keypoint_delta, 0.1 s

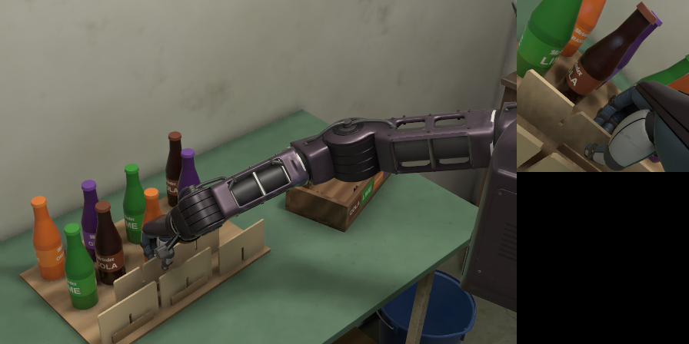R -166 842 916, -6 100 6, -71 -8 70, 16, tips 13 25 105, 20 54 105, 5 54 105, -8 34 56, -18 33 50. Base. Camera 915, 1 58 82, 100 -1 0

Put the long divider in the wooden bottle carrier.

R500507500496499504502500497t501500499i500500500m500500499r500500500l500499501 B500500500
